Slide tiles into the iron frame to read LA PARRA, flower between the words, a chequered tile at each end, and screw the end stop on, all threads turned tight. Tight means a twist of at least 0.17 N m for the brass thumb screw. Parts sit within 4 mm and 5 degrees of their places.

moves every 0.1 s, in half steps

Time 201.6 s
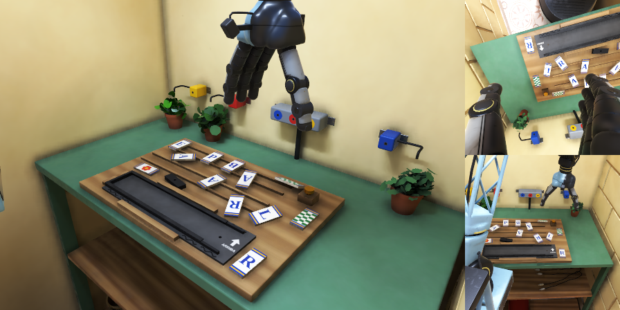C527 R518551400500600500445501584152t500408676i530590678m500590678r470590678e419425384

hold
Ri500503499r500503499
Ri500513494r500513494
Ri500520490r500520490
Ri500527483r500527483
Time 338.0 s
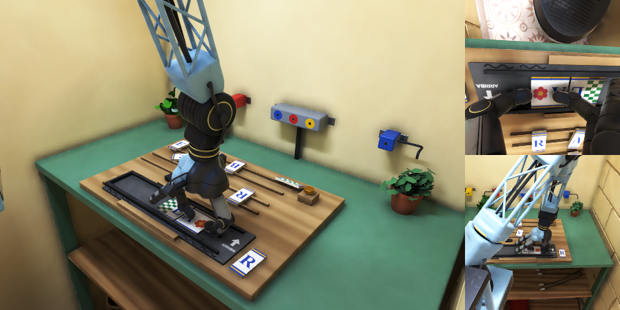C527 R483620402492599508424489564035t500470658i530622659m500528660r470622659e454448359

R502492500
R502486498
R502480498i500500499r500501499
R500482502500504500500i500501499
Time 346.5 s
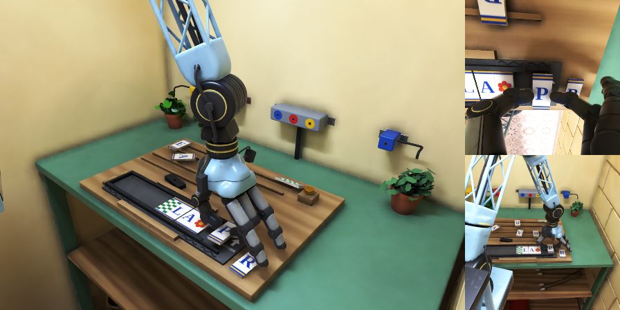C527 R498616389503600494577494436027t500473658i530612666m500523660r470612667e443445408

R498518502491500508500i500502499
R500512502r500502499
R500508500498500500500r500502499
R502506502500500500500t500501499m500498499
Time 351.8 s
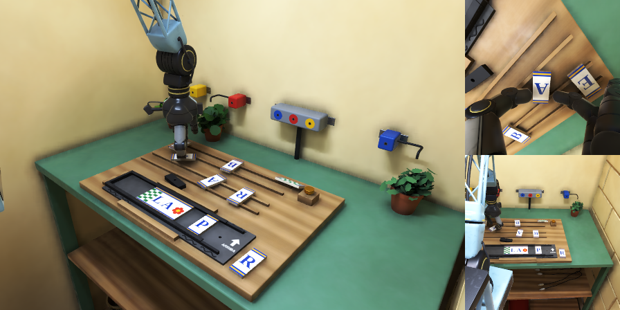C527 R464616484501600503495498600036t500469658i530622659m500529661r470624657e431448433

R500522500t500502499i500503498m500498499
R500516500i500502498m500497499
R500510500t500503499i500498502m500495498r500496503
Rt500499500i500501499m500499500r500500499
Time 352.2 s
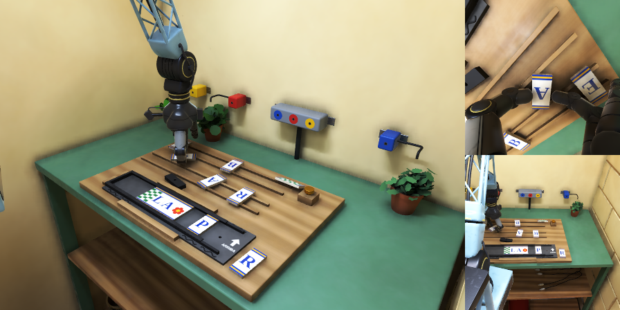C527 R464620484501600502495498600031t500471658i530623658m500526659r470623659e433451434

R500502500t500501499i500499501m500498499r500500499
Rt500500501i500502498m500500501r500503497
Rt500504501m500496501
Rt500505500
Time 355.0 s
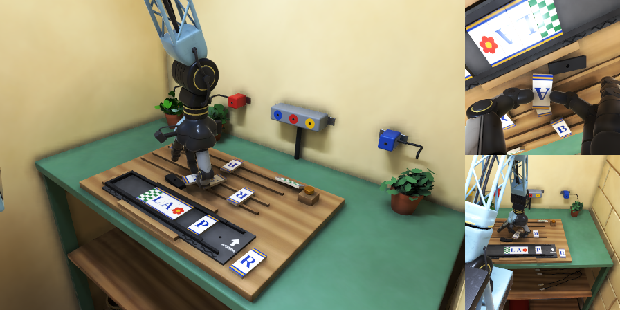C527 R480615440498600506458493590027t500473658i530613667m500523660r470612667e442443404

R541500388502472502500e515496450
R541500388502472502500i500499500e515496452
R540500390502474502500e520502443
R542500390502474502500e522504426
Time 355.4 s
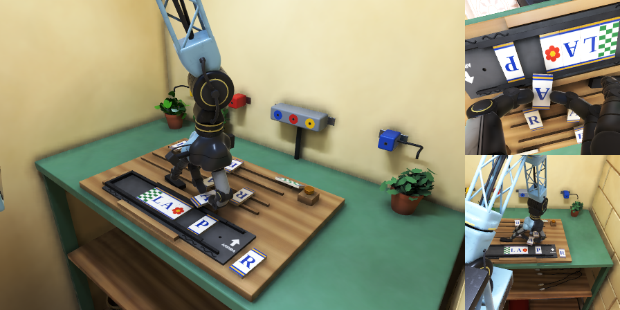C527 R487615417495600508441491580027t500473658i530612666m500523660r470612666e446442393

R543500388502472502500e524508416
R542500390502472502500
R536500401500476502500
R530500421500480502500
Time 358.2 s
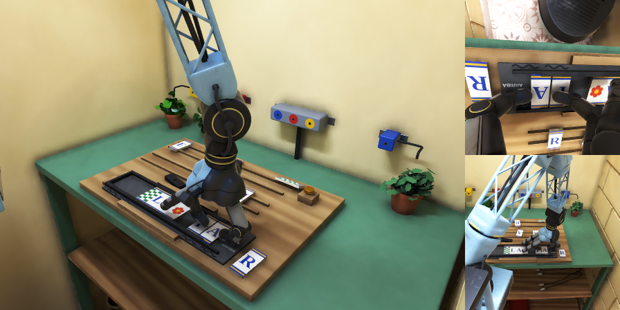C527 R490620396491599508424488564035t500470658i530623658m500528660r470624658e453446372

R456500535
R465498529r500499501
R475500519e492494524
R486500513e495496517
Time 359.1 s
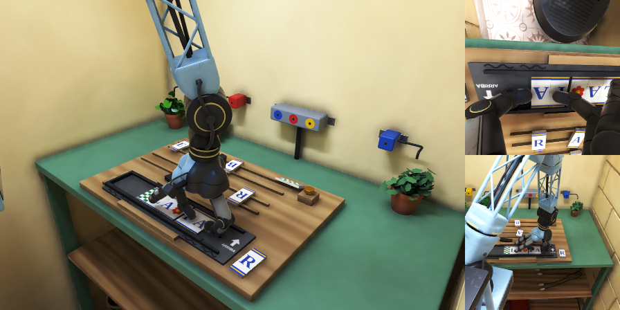C527 R483620402491599508424488564035t500470658i530623658m500528660r470623658e451444378

R500492500
R502486500r500501499
R502484500
R502484502
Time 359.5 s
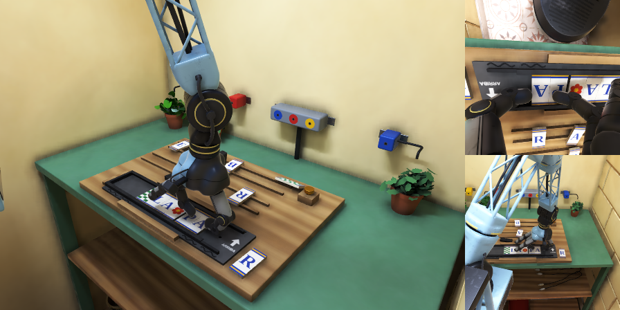C527 R483617402491599508424488564035t500470658i530624657m500528660r470624657e449443378

R508484511
R521484524498500500500
R537490546498500498500
R551498563
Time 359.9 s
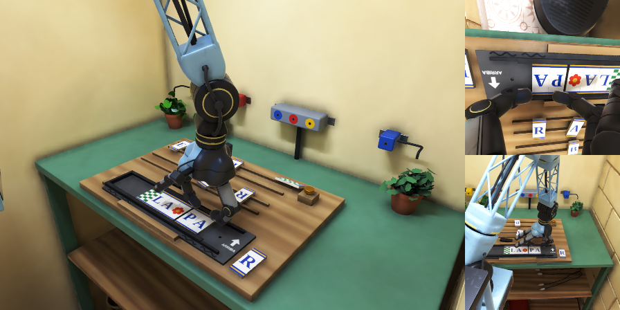C527 R488615407492599507424489564035t500470658i530624657m500528660r470625657e448442381

R562502580497500496500
R570500586497500496500
R565498583497500496500
R554500567
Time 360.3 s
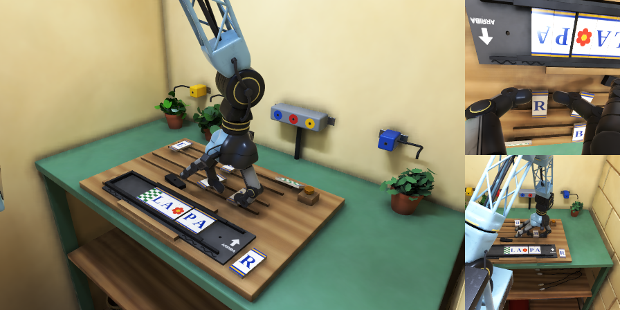C527 R501615423493600505424491564035t500470658i530624657m500528660r470625657e452448392

R537500546499500496500
R524500530
R511498514
hold
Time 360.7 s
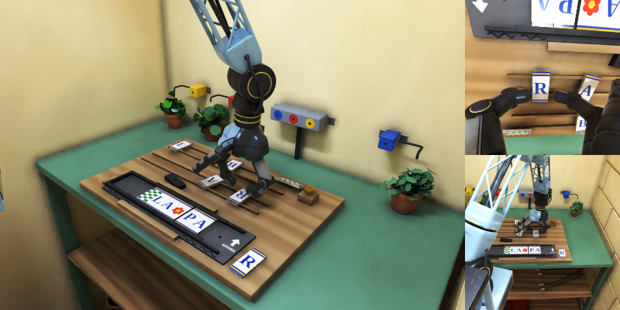C527 R507615430494600505424493564035t500470658i530624657m500528660r470625657e454450396

hold
hold
R500508500
R500518500
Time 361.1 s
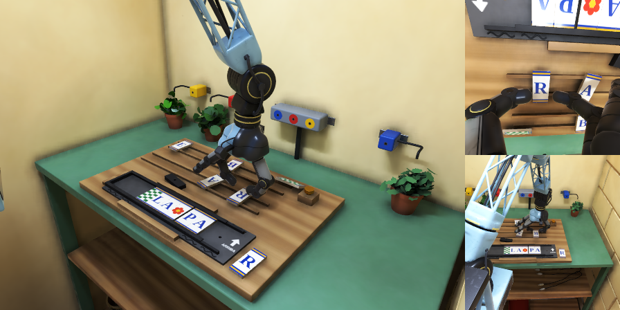C527 R507615430495600505424493564035t500470658i530624657m500528660r470625657e454451396

R500524500
R498522500t500502500m500498500
R498516500t500502499i500499501m500497499r500499501e506510511
R500512500t500501500i500500499m500498500r500501500
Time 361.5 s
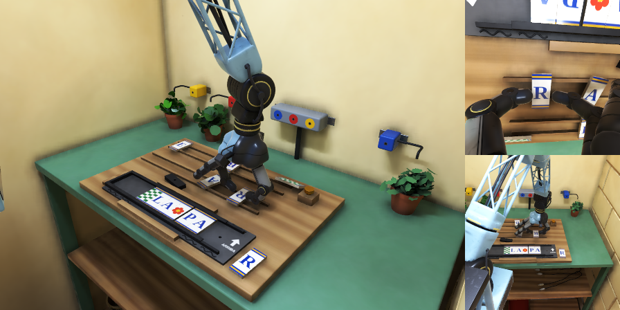C527 R507619430495600505424493564032t500471658i530624657m500526660r470624657e457453398

R500506500t500501500
Ri500501499
Rt500499500m500498500
Rm500495500
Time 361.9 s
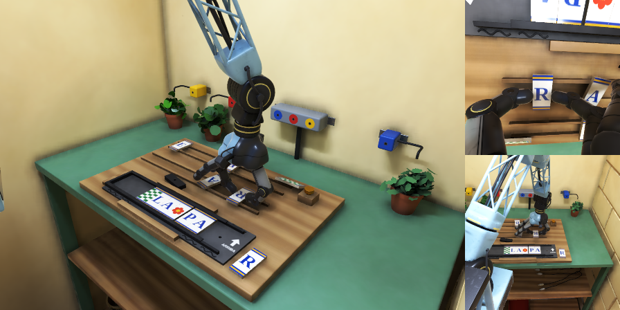C527 R507620430495600505424493564031t500471658i530625657m500525660r470624657e457454398

Rm500495500
Rm500495500
Rt500502499m500498499r500500499
Rt500505499i500494505m500497498r500497502
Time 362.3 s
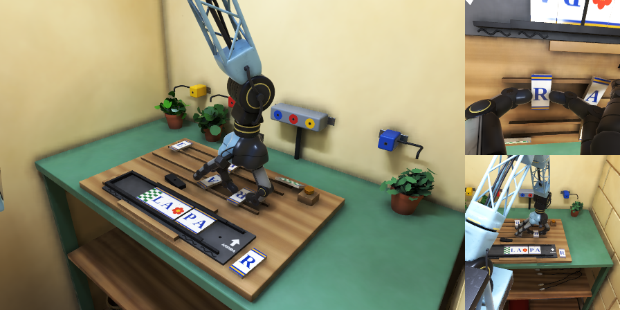C527 R507620430495600505424493564028t500470658i530625657m500521661r470623658e457454398

Rt500505498i500493506r500494505
Rt500505499i500492506m500495498r500494505
Ri500492506r500496503
Ri500492506r500497502
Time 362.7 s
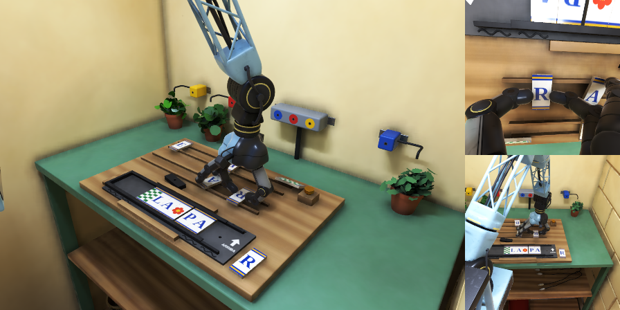C527 R507620430495600505424493564027t500472658i530616664m500522661r470614666e457454398

Ri500492505m500494497r500497502
Rt500503499i500492505
R502500500i500492505m500495498
R502496500t500502499i500494504r500502499
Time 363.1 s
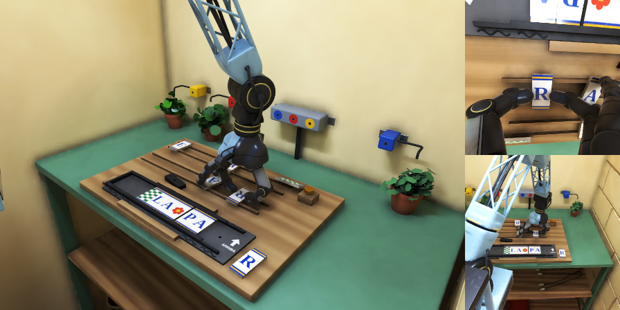C527 R507620430494600506424492564027t500472658i530610668m500522661r470611668e457453397

R500490500i500496503m500496498r500503498
R500484498i500499501r500504497
R499482496498508498500i500501499r500503497
R498482490498520500500i500503498r500503498
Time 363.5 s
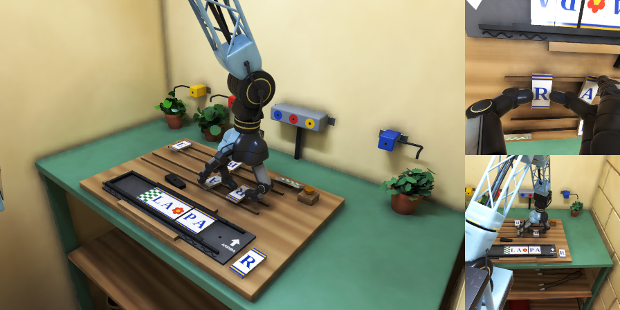C527 R507617430495600505425493566027t500472658i530607670m500522660r470613667e455452397

R497486482500540500500i500503498
R495490473500560500500i500503498r500505496
R493494463500580500500
R490498457498592500500i500502499
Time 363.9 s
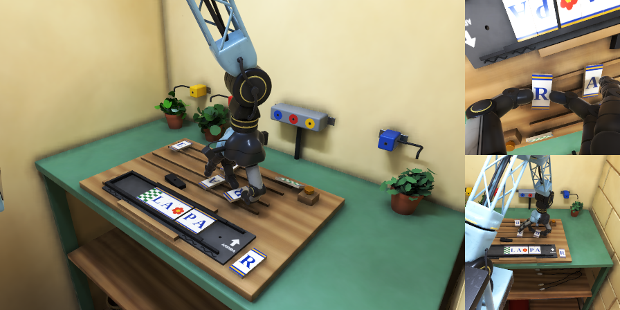C527 R506615424497600507456492590027t500472658i530610668m500522660r470614666e452448398

R489500455498598500500i500502499r500504497e476486521
R489500455498598500500e476488525
R491498455500598500500e476488525
R491498455500598498500e479490527
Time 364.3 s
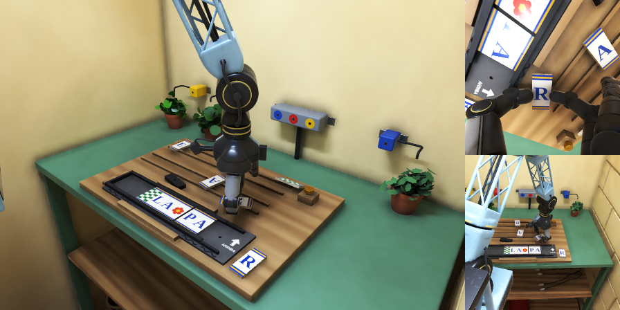C527 R504615415502600507525493597027t500472658i530612667m500522660r470617664e447446402

R489500455498598500500e479494530
R490500457498598500500e482498534
R490500457498598500500e483500538
R489500455498598500500e484502542
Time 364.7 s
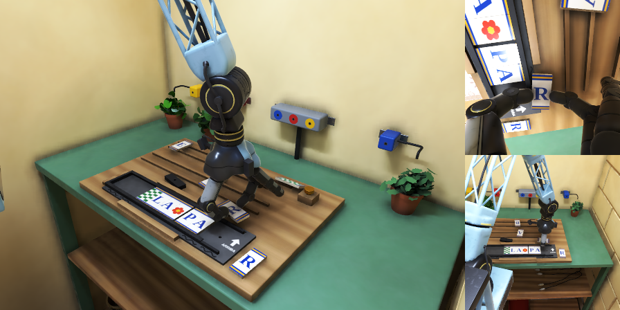C527 R502615406506600504582493557027t500472658i530612667m500522660r470617663e443445408

R489500455498598500500e484508546
R492500457498598500500e487512547
R492500457500598500500e489514549
R492500457500596500500e491518551
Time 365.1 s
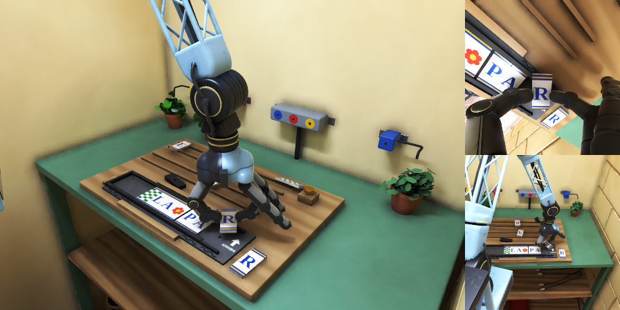C527 R499615397507600500599493489027t500472658i530612667m500522660r470617663e441446417

R492500461498586500500e493520546
R492500469498572502500e495520540
R496500478500550500500e497516529
R497500486500532500500e499510518
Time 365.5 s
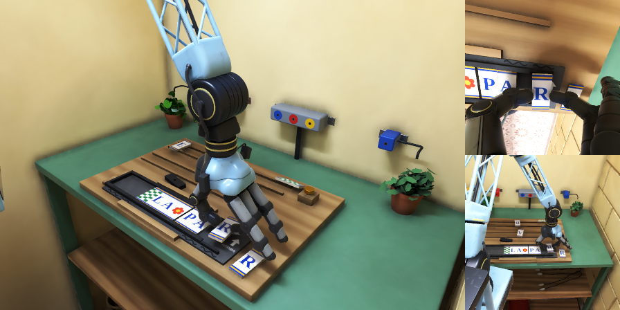C527 R498615390505600497580494441027t500472658i530612667m500522660r470617663e440450424

hold
R500500498498504500500
R500500498
hold
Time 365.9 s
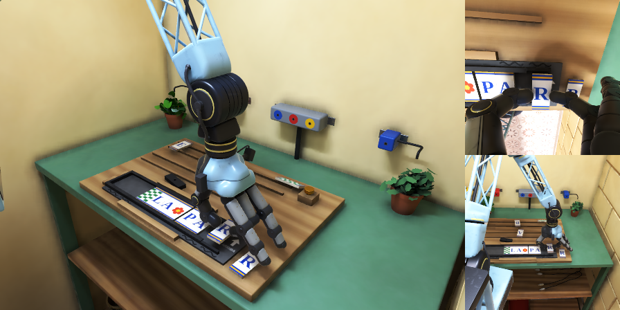C527 R498615389505600496576494436027t500472658i530612667m500522660r470617663e440450426

hold
hold
R500508502506500497500
R502516502509500494500i500501499m500497498r500501499
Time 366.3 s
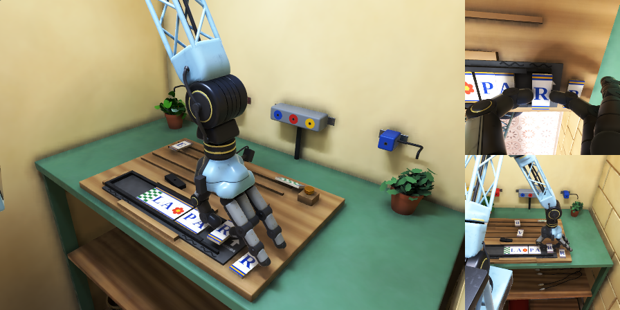C527 R498616390506600498576494436027t500472658i530612667m500522660r470618663e441450424

R502516498507500495500
R500512498m500497499
R498508500i500501499
R497506496t500501499m500498499
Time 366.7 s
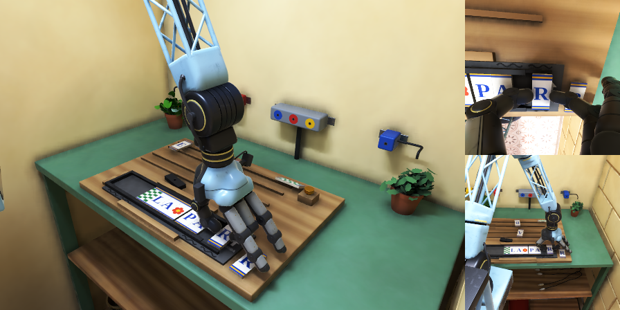C527 R498619389508600500576494436027t500472658i530613666m500522660r470616665e444450419

R499506496498500502500t500501500m500499500r500501499
R500508500495500505500t500499500i500500501m500501500
R500508502493500505500r500501499
R501506504493500505500t500498500m500502500
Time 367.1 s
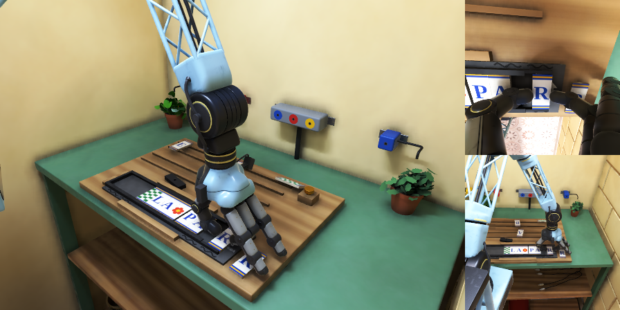C527 R498620389505600496576494436028t500471658i530615666m500523660r470613667e444452423

R495502505496500503500t500496500i500504497m500505500r500507494
R488502512500500500500t500498500i500505496r500506496
R479500518i500505496
R468500526i500505496r500506495
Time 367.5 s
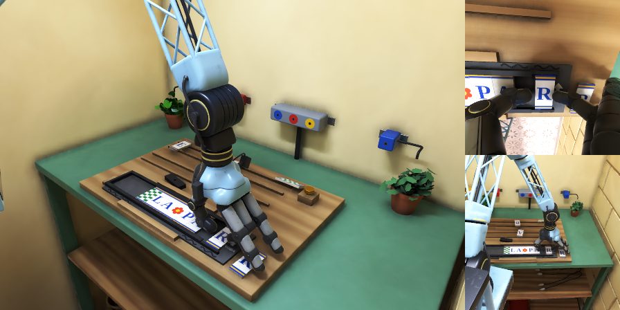C527 R495620392504600496576494436034t500470658i530619662m500528661r470617663e443452425

R458502535i500504496r500506495
R454502537i500504497r500505496
R456502535i500504496
R463502532t500498501i500504497
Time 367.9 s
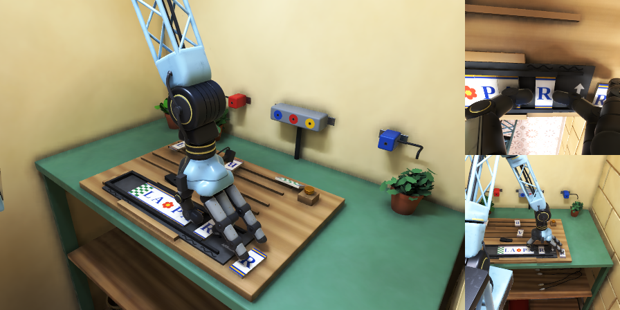C527 R486620399504600496576494436033t500471657i530622659m500528661r470623659e437450427

R474502521i500501499
R484502513t500497502
Ri500499501
R496504503
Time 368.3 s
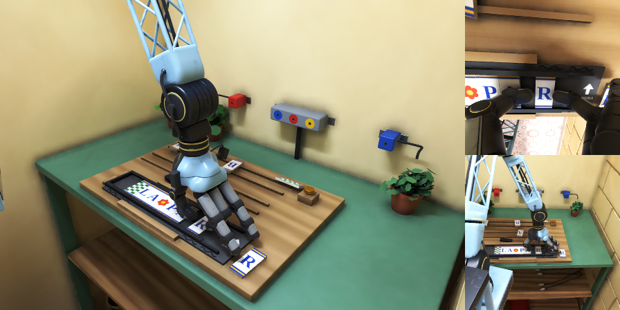C527 R484620401504600496576495436034t500471657i530623659m500528661r470623659e435448429

Rt500497502
Rt500496502
hold
R498502500
R500496500e491500508
R502490500t500496502e487496507
R502486498e485494505
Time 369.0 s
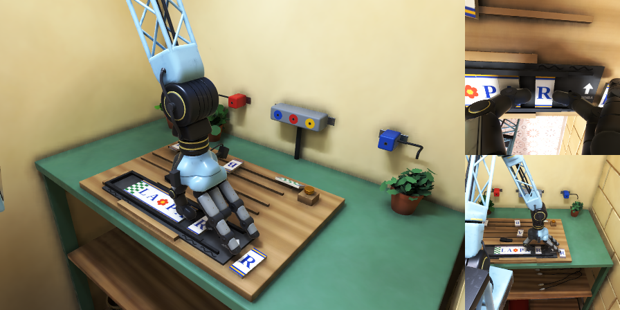C527 R484619401504600496577495436037t500468659i530622659m500528661r470623659e434448429

R503484495t500501500i500501499r500501499e488492502
R512488488500502500500t500502499e500496498
R524492477502502502500i500502498e515502491
R542496455503502504500t500502499r500502498
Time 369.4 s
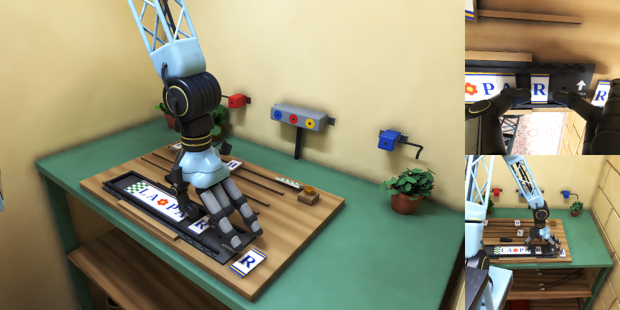C527 R486617399504600497576495435036t500468658i530623658m500528661r470622659e434447429

R557498438505502505500
R573500423505504507500r500503497
R579502415508506509500
R575500422505504507500
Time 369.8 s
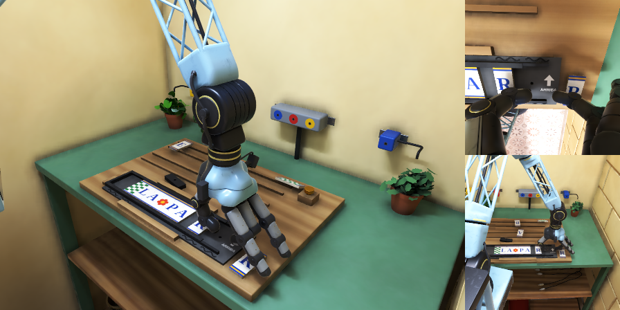C527 R499617385499600500574501433035t500469658i530624657m500528661r470622659e446453421

R562500433505504505500r500504496e552532465
R542498455e535524479
R525500473502502502500
R512498488
